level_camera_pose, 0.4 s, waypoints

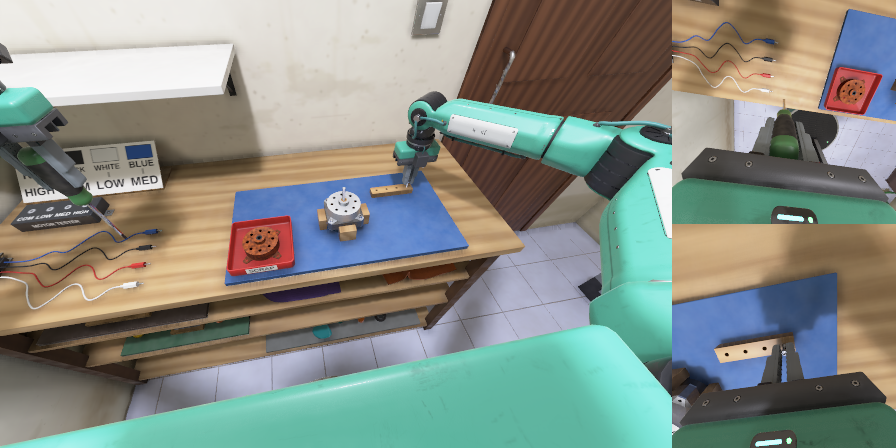R 219 485 581, 1 100 0, 98 -1 18, 8. L -418 244 293, 0 100 0, 99 0 16, 29. Base. Head -10 50. Camera 546, 0 77 64, 100 0 0
R555621395501600500598499518008 L395561323500600500599500516029 B500500500 E500500

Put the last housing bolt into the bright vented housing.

R553612395500600500598500518000 L396561323500600500599500516000
